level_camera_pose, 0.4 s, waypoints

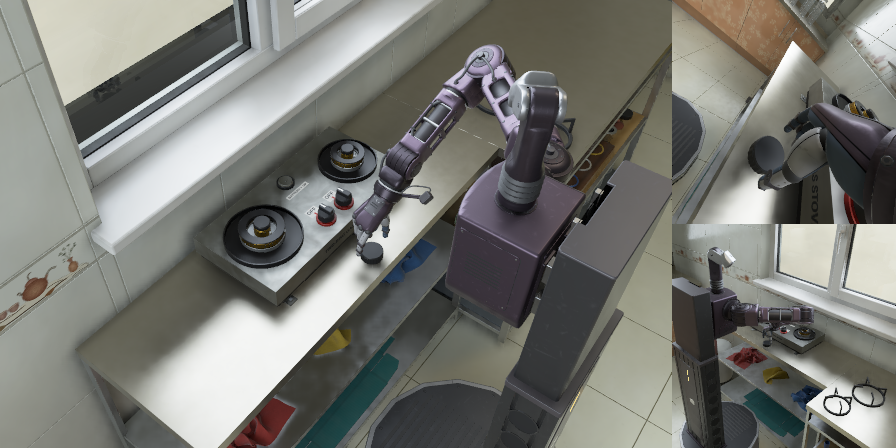R 83 1196 1031, 0 100 0, -74 0 -67, 47, tips 13 -2 105, 13 79 105, 5 37 63, -8 34 56, -18 32 50. Base. Camera 1232, 0 74 67, 100 0 0
R521799508500600500426500433047t500500500i500500500m500500500r500500500l500500500 B500500500

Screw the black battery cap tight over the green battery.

R521801508500600500425500434044t500504500i500493500m500500499
